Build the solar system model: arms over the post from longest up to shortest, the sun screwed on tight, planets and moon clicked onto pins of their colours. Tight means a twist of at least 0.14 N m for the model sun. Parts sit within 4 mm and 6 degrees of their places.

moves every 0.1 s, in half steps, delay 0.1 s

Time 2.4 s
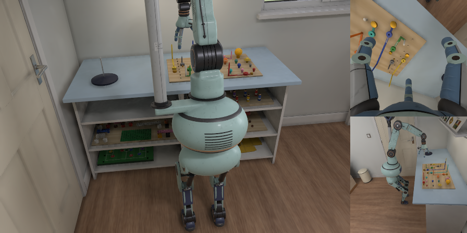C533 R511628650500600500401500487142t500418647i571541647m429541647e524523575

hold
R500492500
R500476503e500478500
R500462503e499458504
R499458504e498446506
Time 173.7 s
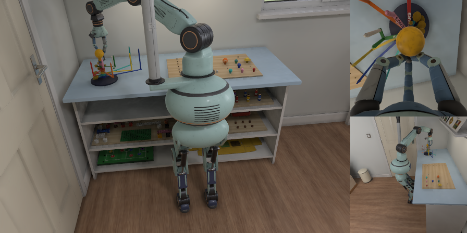C533 R385642669500600500432500573009t500488647i511506647m489506646e456556622

R502494501t501520489i478485484m520488486
Rt501522487i475484482m522487484
Rt501523486i474483480m524486482
hold
R502496501
R502498501t500517490i480487486m518489488
Rt500506497i493495496m506496496
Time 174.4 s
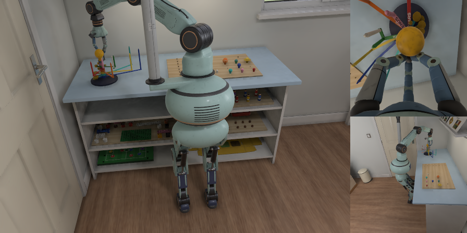C533 R385641669500600499432500573009t500488647i511506647m489506646e456556622

Rt500499500i501500500m499500500
R500498500t500497500i503502500m497502500
Rt500495500i504502500m496502500
R500500500501500498500t500493499i505503499m494504500
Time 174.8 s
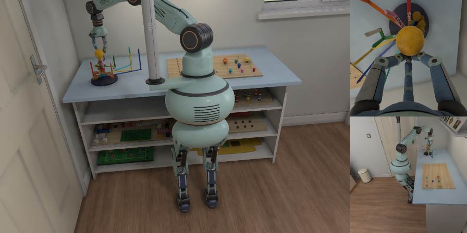C533 R385641669500600500432500573014t500485647i514508647m487507646e456556622

Rt500495499m496503500
Ri502502500m498502501
R501498498
R501484498
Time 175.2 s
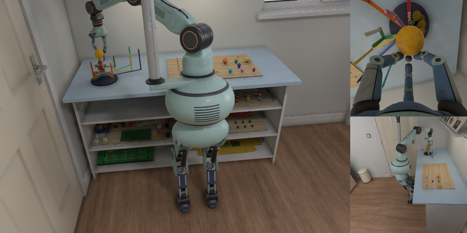C533 R386641669500600500432500573025t500479646i518510647m483510647e456556622

R501468498t500497500i503502500m497502500
R510466500500502500500
R522474501500504500500
R547490500500508500500
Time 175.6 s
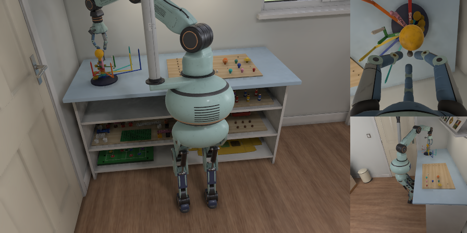C533 R387635669500600500433500574030t500477646i520512647m480512647e457554622

R573506498500514500500
R598514497500520500500
R618516497500526500500
R630516495500532500500
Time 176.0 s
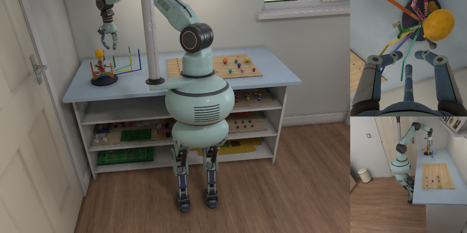C533 R405637669500600501442499582032t500476646i521512647m480512647e467541621

R628518494498536499500
R628518494498538499500
R628518497498538499500
R628518497498542499500
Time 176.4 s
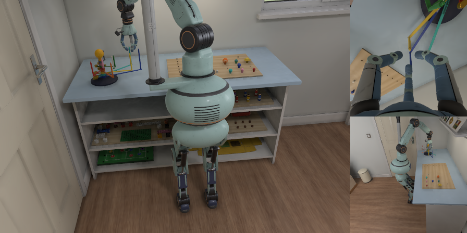C533 R433640668499600500467499594032t500476646i521512647m480512647e483527619

R628518497500544497500
R628518497500546497500
R627518496498546499500
R628518497498548499500
